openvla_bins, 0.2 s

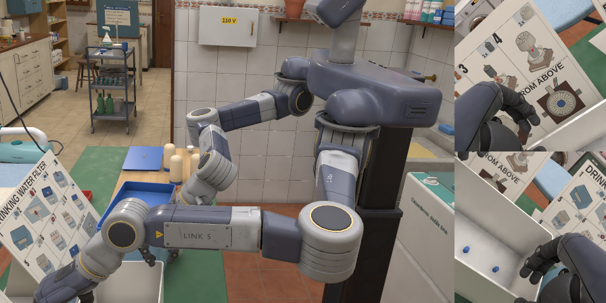R -146 235 895, -6 93 37, -99 -2 -11, 24, tips 15 27 125, 24 66 126, 6 66 126, -10 40 66, -22 39 59. L -277 296 703, -5 93 37, 100 2 10, 24, tips 15 -27 124, 24 -67 125, 7 -66 125, -10 -40 66, -21 -39 59. Base. Camera 740, 6 -93 -37

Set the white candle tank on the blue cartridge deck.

128 128 128 128 128 128 63 128 128 128 128 128 128 128 128 128 128 128 128 128 128 128 124 132 128 129 127 128 64 128 128 128 128 128 128 128 128 128 128 128 128 128 128 128 128 128 128
